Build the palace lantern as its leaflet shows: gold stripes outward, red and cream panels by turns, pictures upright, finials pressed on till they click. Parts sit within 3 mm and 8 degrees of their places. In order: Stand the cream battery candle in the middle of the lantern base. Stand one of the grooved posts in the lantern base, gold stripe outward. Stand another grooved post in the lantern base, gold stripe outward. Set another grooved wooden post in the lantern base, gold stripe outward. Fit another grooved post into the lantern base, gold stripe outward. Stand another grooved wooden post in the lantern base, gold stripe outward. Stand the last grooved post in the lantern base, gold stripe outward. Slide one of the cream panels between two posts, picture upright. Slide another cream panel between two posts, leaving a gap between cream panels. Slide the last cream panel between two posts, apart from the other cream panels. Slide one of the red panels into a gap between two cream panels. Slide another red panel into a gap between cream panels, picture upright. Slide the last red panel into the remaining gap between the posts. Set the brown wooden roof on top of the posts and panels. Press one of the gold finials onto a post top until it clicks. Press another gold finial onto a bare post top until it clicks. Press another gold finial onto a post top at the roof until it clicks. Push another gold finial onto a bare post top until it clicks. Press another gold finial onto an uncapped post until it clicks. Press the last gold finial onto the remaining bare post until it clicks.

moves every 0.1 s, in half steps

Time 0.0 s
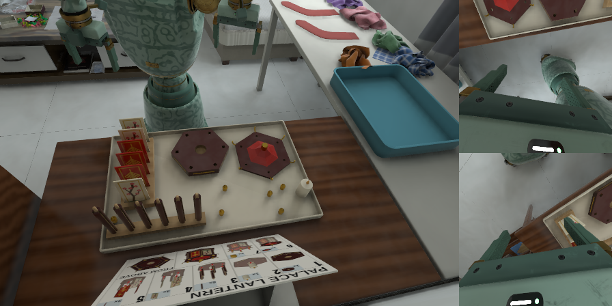C553 R408625415499600500598501479110e345570451 L510615434499600500402499520110e553558493

hold
B501502502
B504506506
R502500500 L502500500 B507511511
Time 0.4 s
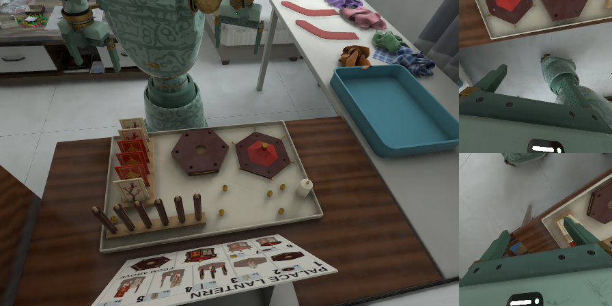C553 R410625414499600500598500480110e346570449 L512615434499600500402499519110e554558493

B511517517
B515523523
B518529528
B520533532
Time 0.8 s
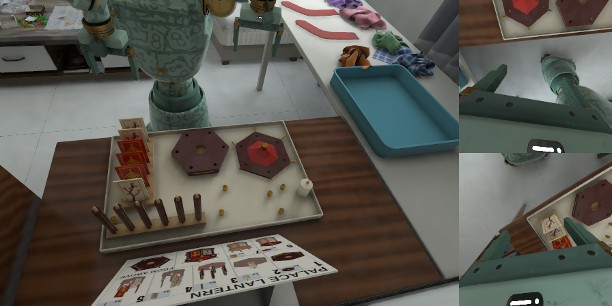C553 R427626404499600500599501487110e359570436 L528615431499600500401499512110e564558493

R502498500 B522537536
B523540539
B525541541
B525542542
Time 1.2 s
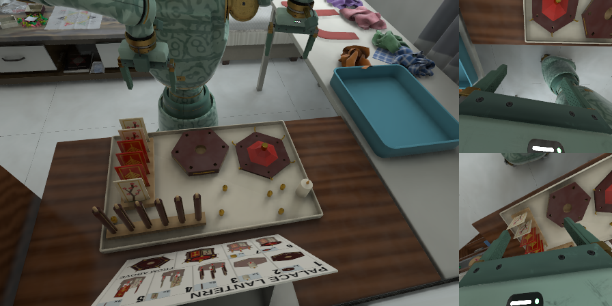C553 R453625393499600500600501497110e384570416 L550615430499600500400499502110e581558495

B525543542
B525542541
B524540539
B522537536
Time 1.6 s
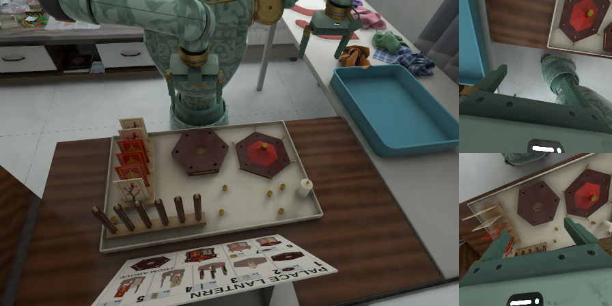C553 R488626381499600500599501510110e413570398 L579615431499600500401499489110e600558499

B520533532
B518529528
B515524524
B512518518
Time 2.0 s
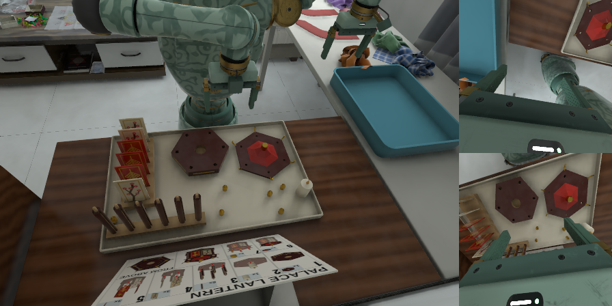C553 R509626377499600500598501518110e435570387 L597615433499600500402499481110e612558504

B508512512
B504506506
hold
hold
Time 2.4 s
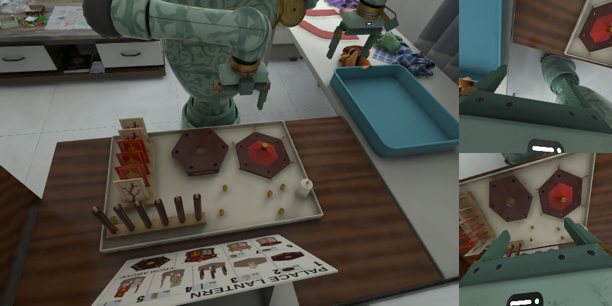C553 R513625376499600500598501520110e441570384 L600615434499600500402499479110e616558505

hold
hold
hold
hold
hold
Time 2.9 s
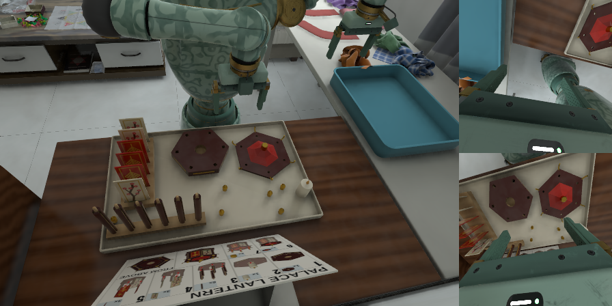C553 R513625376499600500598501519110e441570384 L600615434499600500402499479110e616558505

L502500498498498502500
L507500495495496506500
L511502489493494511500e518528504
L516504483491490515500e528544504
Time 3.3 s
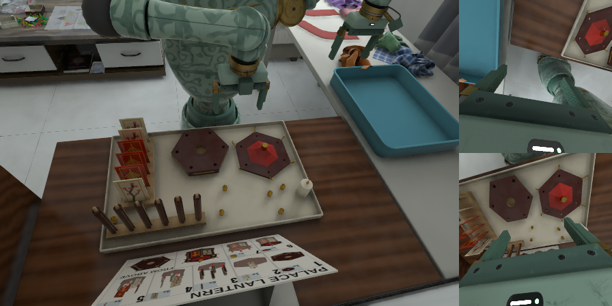C553 R513625376499600500598501519110e441570384 L601615432494600496403493476110e617561505

L520508476488488521500e534558503
L523512468486486527500e536568497
L524518460485486531500e539580489
L522524452487486533500e542590478
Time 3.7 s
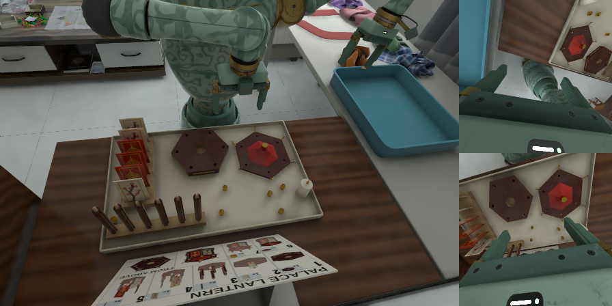C553 R513625376499600500598501519110e441570384 L606618425474596485410471469110e625575505

L517532441489488535500e542598462
L508538430491490535500e537598445
L495544419495494536500e533596427
L480546408499498534500e526592408
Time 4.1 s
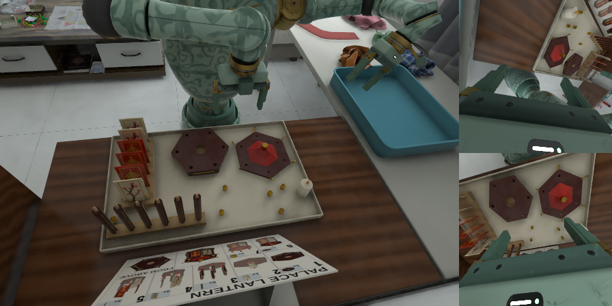C553 R513625376499600500598501519110e441570384 L607626409451585479422447466110e633595494

L463544398502502528500e514578389
L447542391506508523500e501560376
L432534388507512515500e488542362
L418528388509514507500e476522361
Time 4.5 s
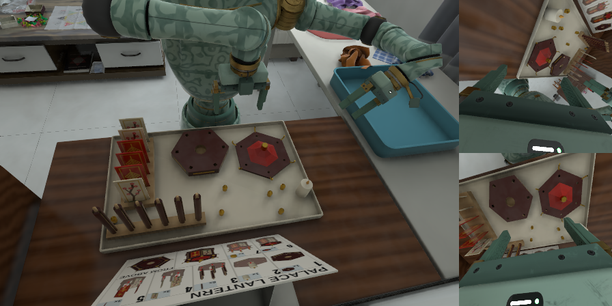C553 R513625376499600500598501519110e441570384 L595634387438577487429437468110e633609468

L411520394510514499500e464500362
L408508402509514491500e453480367
L411502412508516481500e443464376
L422498425505518470500e436448388
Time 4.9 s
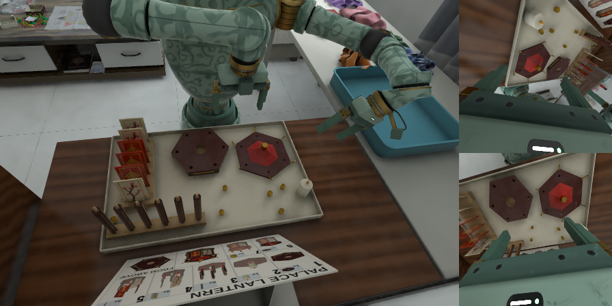C553 R513625376499600500598501519110e441570384 L577636367444583500420446472110e623606440

L439492436502520460500e432432408
L459484446496520453500e432424426
L474474454494516451500e431426438
L486468459494512453500e434430454
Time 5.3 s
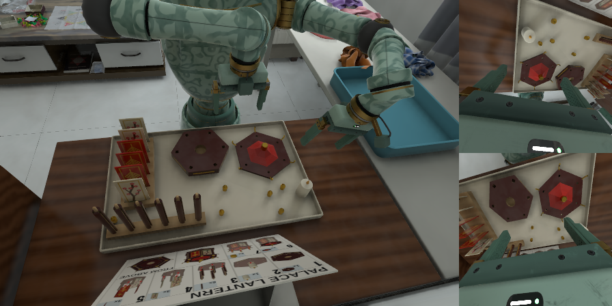C553 R513625376499600500598501519110e441570384 L569634357469595505406471483110e609591423

L495464465494510457500e441436469
L500466472491506465500e454446480
L504470480493504471500e463458487
L503476486496502480500e471470491
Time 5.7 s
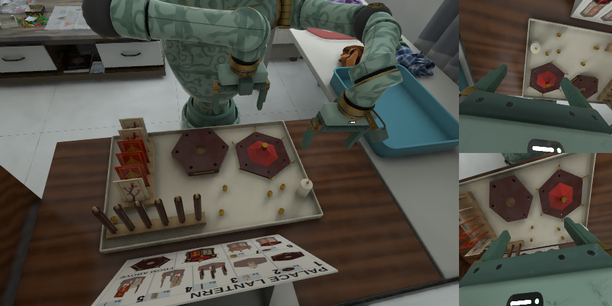C553 R513625376499600500598501519110e441570384 L569627351497600501401497489110e598580417

L503484494497502490500
hold
hold
hold
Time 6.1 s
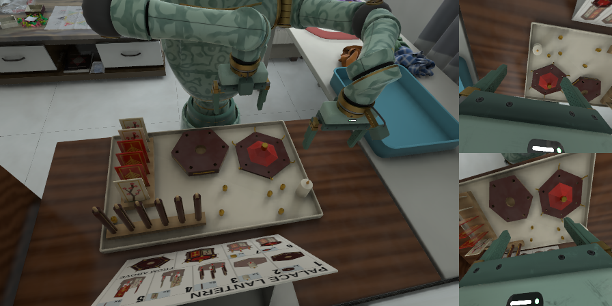C553 R513626376499600500598501519110e441570384 L569626350500600500401500490110e596578417

hold
hold
hold
L500498502
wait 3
R476498498500504500500 L500522498500500500460
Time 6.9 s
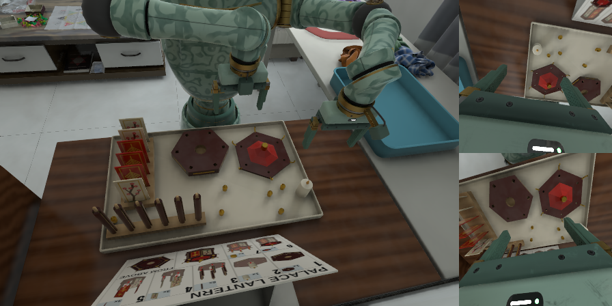C553 R513625376499600500598501519110e441570384 L569626350500600500401500490110e596578417

R446498493500506500500 L501550492500500500460
R413496488500512500500 L501582486500498498466
R391496486500516500500 L502602482
R379494485500520500500 L501610484
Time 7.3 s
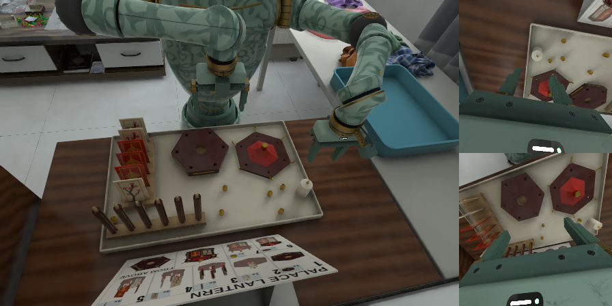C553 R497625374500600499599500512110e425570385 L569641347500600500401500489058e596586414

R375494485500520500500 L501606488
R375494485500522500500 L501584492
R375496485502522502500 L500558498
R373494485502520502500 L500532500
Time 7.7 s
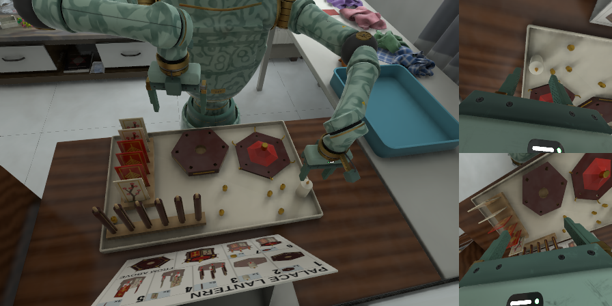C553 R471624371500600500600500496110e402572393 L569659345500600500401500489058e596597412

R373494483500520502500 L502518502
R373494483500522502500 L500508502
R375496483500522502500 L500504502
R375496483500520500500 L500500500
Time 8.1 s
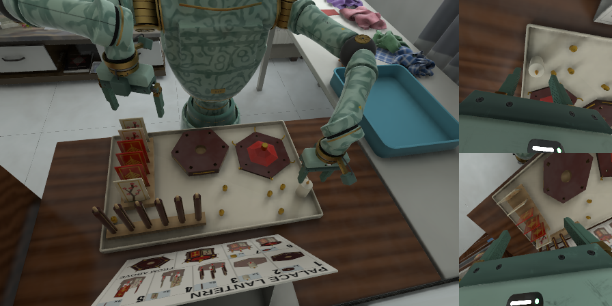C553 R445623367500600500598500481110e383576405 L569662345500600500401500489058e596598412

R375494483500520500500
R377494483500520502500
R383496486500518502500
R407496488502514502500
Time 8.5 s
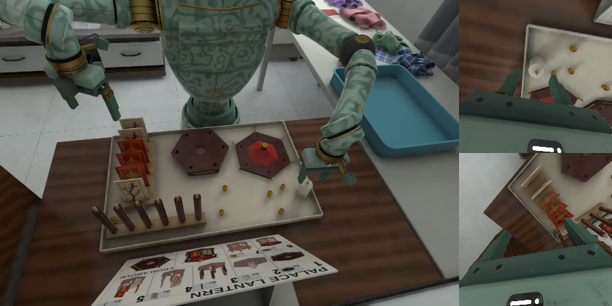C553 R420622364501600500595499468110e372583417 L569662345500600500401500489058e596598412

R432496492502508502500
R464498495500504502500
hold
hold
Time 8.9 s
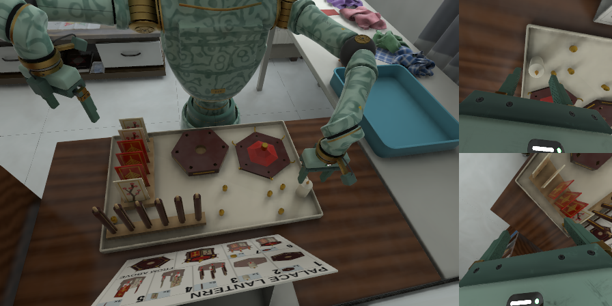C553 R411622363501600500593499464110e370585420 L569662345500600500401500489058e596598412

R500498500500500502500
L500502502
L498514502
L496530502
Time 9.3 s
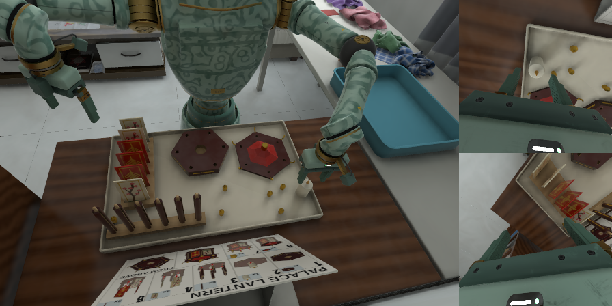C553 R411622363500600500593500464110e370585420 L569662345500600500401500489058e596599412

L496542500
L498546502
L498538502
L500530502e496510496
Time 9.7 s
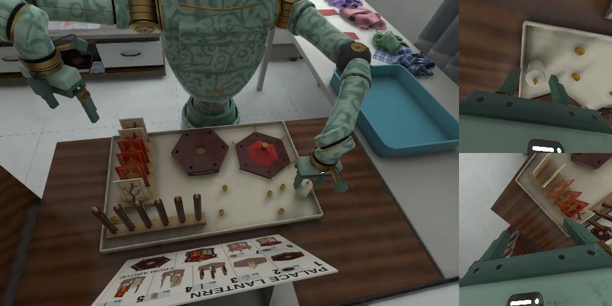C553 R411622362500600500593500464110e370585420 L569672345500600500401500489058e595604412

L500518500
L500510500500500500460
L500502502500500500460
L500500502500500500460
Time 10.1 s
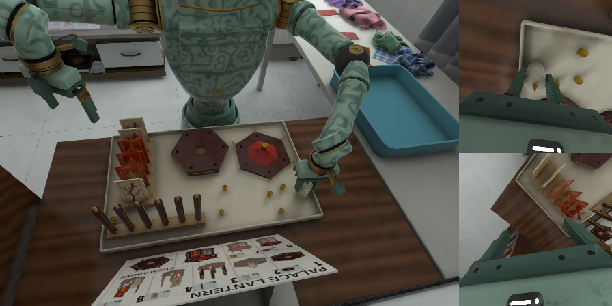C553 R411622362500600500593500464110e370585420 L569675345500600500401500489040e594605411

L500500502500500500490
L500496500500500500490
L498476502500500500490
L492452503
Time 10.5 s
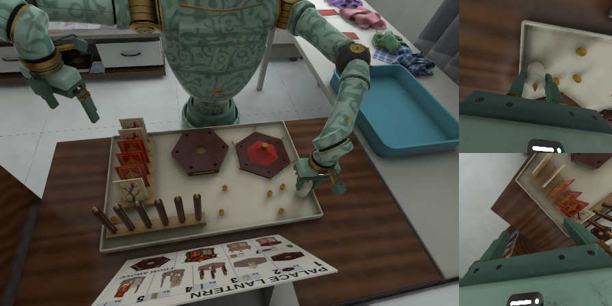C553 R411622362500600500593500464110e370585420 L568672345500600500401500489036e595604411

L463428515
L429420528
L402428538
L386444542500500500500
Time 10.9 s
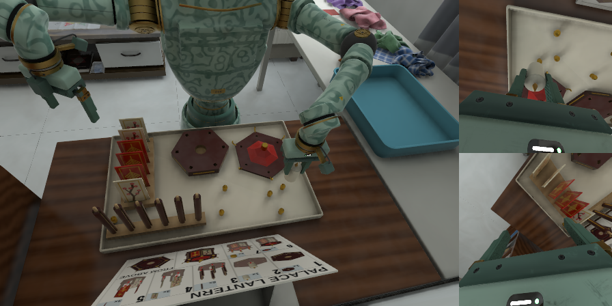C553 R411622363500600500593500464110e370585420 L556659350500600500401500489036e594594411

L380458546
L375466547
L375472549
L373478549
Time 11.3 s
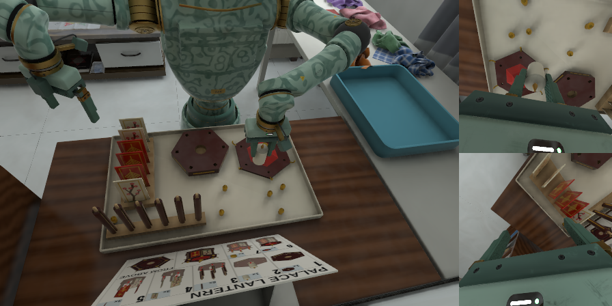C553 R411622363500600500593500464110e370585420 L528651361501600500401501489036e584587408

L373484549500500502500
L373492551
L373498549
L375508549
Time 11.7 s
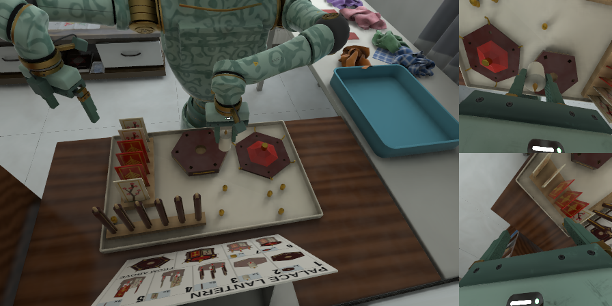C553 R411622363500600500593500464110e370585420 L505650371501600500401501488036e568583405

L386528546
L404546540
L440556525
L473554510498500502500
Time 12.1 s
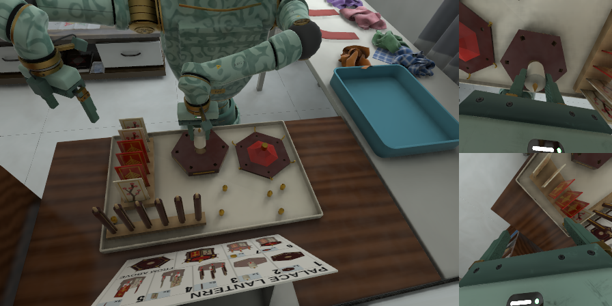C553 R411622363500600500593500464110e370585420 L485659379501600501401501488036e551587403

L494540501
L502524500
hold
hold
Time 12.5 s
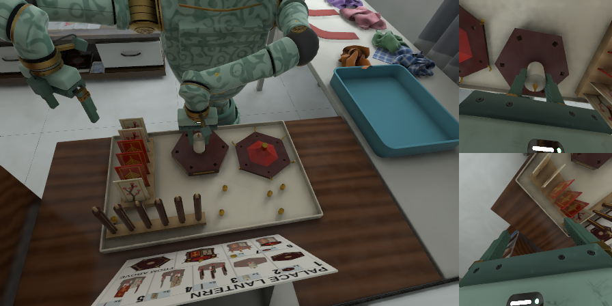C553 R411622363500600500593500464110e370585420 L485664379500600500401500488036e551590402

L500498500
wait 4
L501496506
L503494512e504486502
L503496514
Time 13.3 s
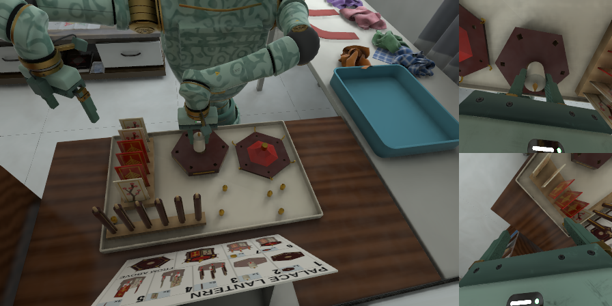C553 R411622362500600500593500464110e370585420 L485664380500600500401500488036e551589402

L503498512
L501500508
L502498504
hold
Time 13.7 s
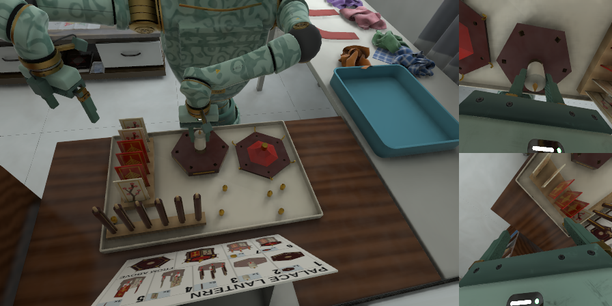C553 R411622362500600500593500464110e370585420 L485664381500600500401500488036e552588403

hold
hold
L500500502
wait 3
L500504502
L500512502
L502516502
